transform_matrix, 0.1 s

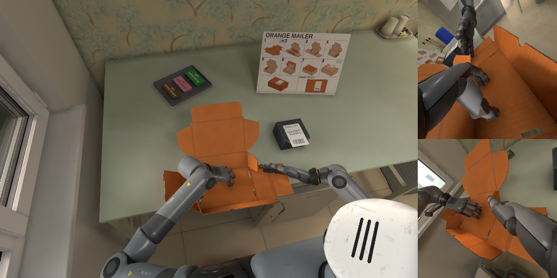R 360 -92 1079, -34 87 -35, 93 26 -26, 27, tips 58 103 74, 33 140 101, 6 154 100, -22 144 97. L 436 100 1019, 7 -1 -100, -4 100 -1, 68, tips 16 -4 123, 27 -88 125, 6 -89 125, -16 -89 121. Base. Camera 78 243 1938, 53 -14 -84, -23 -97 2
right matrix: 0.130 0.930 -0.343 0.360 0.413 0.263 0.872 -0.092 0.901 -0.255 -0.350 1.079; gripper: 0.027; thumb: 0.058 0.103 0.074; index: 0.033 0.140 0.101; middle: 0.006 0.154 0.100; ring: -0.022 0.144 0.097
left matrix: -0.997 -0.037 0.066 0.436 -0.038 0.999 -0.012 0.100 -0.065 -0.015 -0.998 1.019; gripper: 0.068; thumb: 0.016 -0.004 0.123; index: 0.027 -0.088 0.125; middle: 0.006 -0.089 0.125; ring: -0.016 -0.089 0.121
base: 0.000 0.000 0.000

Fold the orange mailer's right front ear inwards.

right matrix: 0.133 0.929 -0.345 0.362 0.414 0.265 0.871 -0.092 0.901 -0.258 -0.349 1.078; thumb: 0.057 0.103 0.074; index: 0.034 0.142 0.097; middle: 0.006 0.153 0.102
left matrix: -0.998 -0.036 0.060 0.437 -0.036 0.999 -0.004 0.102 -0.060 -0.006 -0.998 1.008; gripper: 0.066; thumb: 0.017 -0.006 0.123; middle: 0.006 -0.088 0.125
